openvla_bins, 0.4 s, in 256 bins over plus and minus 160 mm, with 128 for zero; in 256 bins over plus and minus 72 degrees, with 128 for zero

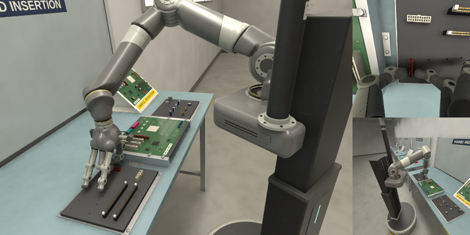R -237 185 874, 6 89 45, -31 44 -84, 16, tips 0 -21 158, 30 125 157, 0 18 160, -30 124 157. Base. Camera 575, -6 -89 -45

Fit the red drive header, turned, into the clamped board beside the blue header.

129 134 131 128 128 128 21 128 130 129 128 129 128 128 128 129 128 129 128 128 128 128
